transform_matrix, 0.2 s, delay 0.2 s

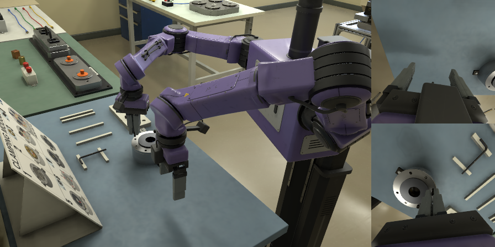R 515 -123 88, 0 0 -100, 93 -36 0, 8. L 458 177 118, 0 0 -100, 13 -99 0, 88. Base. Camera 593 786 680, -22 -82 -53, -97 25 2
right matrix: 0.363 0.932 0.000 0.515 0.932 -0.363 0.004 -0.123 0.004 -0.001 -1.000 0.088; gripper: 0.008
left matrix: 0.991 0.132 -0.005 0.458 0.132 -0.991 -0.002 0.177 -0.005 0.001 -1.000 0.118; gripper: 0.088
base: 0.000 0.000 0.000

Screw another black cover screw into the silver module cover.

right matrix: 0.363 0.932 0.000 0.514 0.932 -0.363 0.004 -0.123 0.004 -0.001 -1.000 0.078; gripper: 0.000
left matrix: 0.991 0.132 -0.004 0.458 0.132 -0.991 -0.001 0.177 -0.005 0.001 -1.000 0.118
